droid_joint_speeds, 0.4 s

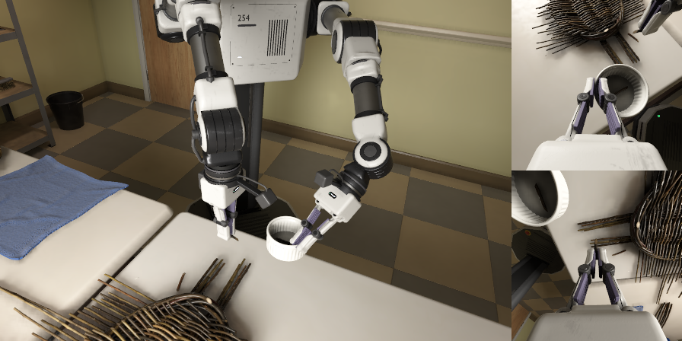R joints 119 3 75 1 -43 -41, 653 -263 134, 2 3 -100, 61 -80 -2, 4. L joints 97 -21 42 65 -45 -100, 715 -127 117, 17 -72 -67, -97 -22 0, 7. Torso joints 631. Camera 1154 -412 628, -77 31 -56, 35 94 4

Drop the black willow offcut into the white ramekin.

[-0.02, -0.37, -0.17, 0.31, -0.13, -0.21, 1.00, 0.00, 0.00, 0.00, 0.00, 0.00, 0.01, 1.00, 0.000]
